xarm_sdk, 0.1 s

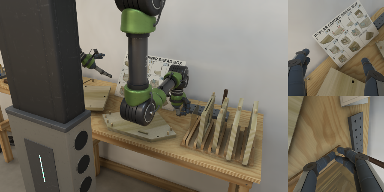R 481 -286 70, 53 -21 -82, 80 -19 57, 0, tips 0 -9 145, 12 11 147, -12 5 145. L 501 206 233, 86 -33 -40, -50 -67 -54, 126, tips 0 75 145, 12 -74 147, -12 -74 147. Base. Camera -595 -559 654, 82 39 -42, 44 -90 2
right.set_servo_cartesian([480.9, -286.5, 69.8, 145.1, 4.0, 74.1])
right.set_gripper_position(0)
right.move_thumb(0.0, -8.7, 145.3)
right.move_index(11.5, 10.6, 147.3)
right.move_middle(-11.5, 4.5, 144.7)
left.set_servo_cartesian([500.9, 205.8, 232.6, -126.2, -48.0, -82.3])
left.set_gripper_position(850)
left.move_thumb(0.0, 75.2, 145.4)
left.move_index(11.5, -74.1, 146.5)
left.move_middle(-11.5, -74.1, 146.5)
base.move(0.0, 0.0, 0.0)

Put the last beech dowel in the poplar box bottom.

right.set_servo_cartesian([444.6, -267.5, 69.0, 149.9, 10.8, 100.5])
right.move_thumb(0.0, -4.8, 143.5)
right.move_index(11.5, 3.4, 144.7)
right.move_middle(-11.5, 5.0, 145.1)
left.set_servo_cartesian([500.8, 205.7, 232.6, -126.2, -48.0, -82.3])
base.move(-0.1, 0.1, 0.0)
